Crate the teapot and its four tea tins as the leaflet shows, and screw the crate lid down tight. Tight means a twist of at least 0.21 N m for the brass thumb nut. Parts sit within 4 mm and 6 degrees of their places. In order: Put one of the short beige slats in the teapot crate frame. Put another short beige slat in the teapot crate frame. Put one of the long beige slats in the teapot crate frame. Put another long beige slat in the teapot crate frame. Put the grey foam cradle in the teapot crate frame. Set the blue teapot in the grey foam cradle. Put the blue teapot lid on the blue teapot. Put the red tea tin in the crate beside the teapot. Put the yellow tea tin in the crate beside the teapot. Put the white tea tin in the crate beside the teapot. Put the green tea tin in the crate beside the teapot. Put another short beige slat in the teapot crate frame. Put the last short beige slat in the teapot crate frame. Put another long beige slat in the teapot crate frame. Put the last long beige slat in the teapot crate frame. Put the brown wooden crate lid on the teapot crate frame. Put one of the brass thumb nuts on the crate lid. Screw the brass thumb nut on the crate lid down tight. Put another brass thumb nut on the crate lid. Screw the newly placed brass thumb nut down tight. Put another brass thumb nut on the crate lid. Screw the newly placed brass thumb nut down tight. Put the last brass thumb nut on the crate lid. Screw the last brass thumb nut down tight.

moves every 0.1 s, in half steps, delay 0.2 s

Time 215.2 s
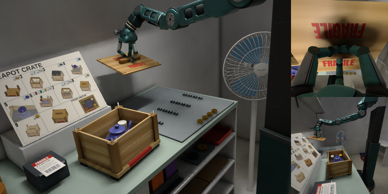C522 R469577595488598512595509529013t500492645i508505647m476514653e532526540

hold
hold
hold
hold
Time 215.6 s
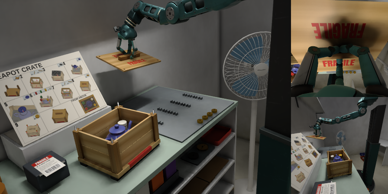C522 R469575595488599512595509529013t500492645i508504647m476514653e532523540

R491474484
R483450465500498500500
R472424444499498498500
R465408428499498496500
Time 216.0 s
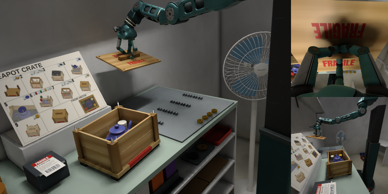C522 R467570592487598512595509529013t500492645i508504647m476514653e531526539

R459404412497498495500
R461422403497498495500
R462468391497496497500
R464516383495496495500
